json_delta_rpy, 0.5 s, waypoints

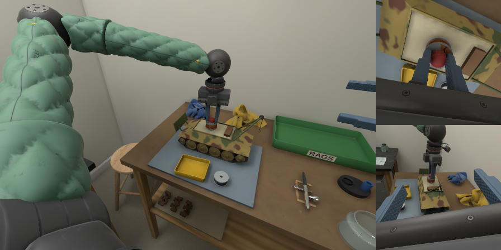R 632 -24 318, 3 100 -7, 94 0 35, 110. L 622 324 145, 0 0 -100, 36 -93 0, 25. Camera 130 57 481, 65 52 -55, 62 -79 0

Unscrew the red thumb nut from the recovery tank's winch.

{"right": {"position": {"x": 0.1, "y": 0.2, "z": 0.0}, "rotation": {"roll": 0.1, "pitch": -0.1, "yaw": 0.0}}, "left": {"position": {"x": -0.4, "y": -0.2, "z": 0.2}, "rotation": {"roll": 0.0, "pitch": 0.1, "yaw": 28.9}, "grip": 0.00}}
